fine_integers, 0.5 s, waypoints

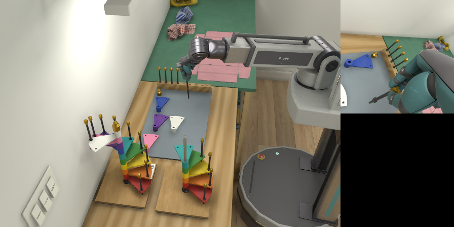R 595 175 1063, -6 -3 -100, 65 -76 -2, 5, tips 15 38 122, 23 58 122, 7 59 123, -8 29 64, -17 31 56. Base. Camera 290 1380 1966, 23 -71 -67, -96 -27 -4
59516,17486,106332,29406,10907,-1105,476,1516,3830,12157,2332,5760,12186,668,5851,12259,-765,2882,6422,-1678,3119,5630,0,0,0

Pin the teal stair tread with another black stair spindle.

54273,35345,110355,28693,12857,-800,0,1518,4841,11756,2255,5412,12098,612,5249,12003,-789,2859,6377,-1628,3118,5688,6,-23,1
